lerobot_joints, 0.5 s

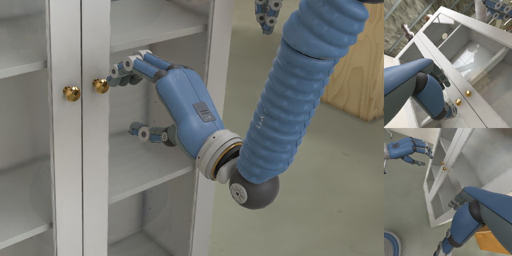R joints 169 -9 -15 145 -94 16 87, 422 -323 1179, -21 0 -98, 98 0 -21, 154, tips 26 -17 196, 37 167 198, 7 168 200, -22 168 194. L joints 102 3 12 93 -46 89 -13, 784 -13 1084, 74 -56 -38, -18 37 -91, 70, tips 27 -27 198, 37 -122 200, 7 -123 199, -22 -124 194. Torso joints 406. Camera 706 1098 1618, -3 -89 -46, -100 -1 7
{"right_j1.pos": 169.2, "right_j2.pos": -9.1, "right_j3.pos": -15.5, "right_j4.pos": 144.9, "right_j5.pos": -94.0, "right_j6.pos": 16.1, "right_j7.pos": 86.8, "right_grip.pos": 100, "right_thumb_x.pos": 26.4, "right_thumb_y.pos": -17.4, "right_thumb_z.pos": 196.4, "right_index_x.pos": 37.1, "right_index_y.pos": 167.1, "right_index_z.pos": 198.5, "right_middle_x.pos": 7.0, "right_middle_y.pos": 167.9, "right_middle_z.pos": 199.6, "right_ring_x.pos": -22.0, "right_ring_y.pos": 168.4, "right_ring_z.pos": 193.7, "left_j1.pos": 102.0, "left_j2.pos": 2.7, "left_j3.pos": 12.3, "left_j4.pos": 93.0, "left_j5.pos": -45.6, "left_j6.pos": 89.3, "left_j7.pos": -12.8, "left_grip.pos": 46, "left_thumb_x.pos": 26.6, "left_thumb_y.pos": -26.9, "left_thumb_z.pos": 197.9, "left_index_x.pos": 36.8, "left_index_y.pos": -122.4, "left_index_z.pos": 199.7, "left_middle_x.pos": 7.3, "left_middle_y.pos": -123.0, "left_middle_z.pos": 199.3, "left_ring_x.pos": -21.8, "left_ring_y.pos": -123.6, "left_ring_z.pos": 193.7, "t1.pos": 406.3}

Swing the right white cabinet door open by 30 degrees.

{"right_j1.pos": 169.2, "right_j2.pos": -9.1, "right_j3.pos": -15.5, "right_j4.pos": 144.9, "right_j5.pos": -94.3, "right_j6.pos": 16.2, "right_j7.pos": 87.1, "right_grip.pos": 100, "right_thumb_x.pos": 26.3, "right_thumb_y.pos": -17.3, "right_thumb_z.pos": 196.4, "right_index_x.pos": 37.1, "right_index_y.pos": 167.0, "right_index_z.pos": 198.5, "right_middle_x.pos": 7.0, "right_middle_y.pos": 167.8, "right_middle_z.pos": 199.6, "right_ring_x.pos": -22.1, "right_ring_y.pos": 168.4, "right_ring_z.pos": 193.7, "left_j1.pos": 85.9, "left_j2.pos": -2.9, "left_j3.pos": 11.0, "left_j4.pos": 63.9, "left_j5.pos": -55.8, "left_j6.pos": 97.3, "left_j7.pos": -9.5, "left_grip.pos": 45, "left_thumb_x.pos": 26.8, "left_thumb_y.pos": -27.5, "left_thumb_z.pos": 198.1, "left_index_x.pos": 36.8, "left_index_y.pos": -122.5, "left_index_z.pos": 199.7, "left_middle_x.pos": 7.4, "left_middle_y.pos": -122.6, "left_middle_z.pos": 199.0, "left_ring_x.pos": -21.9, "left_ring_y.pos": -123.4, "left_ring_z.pos": 193.6, "t1.pos": 406.3}
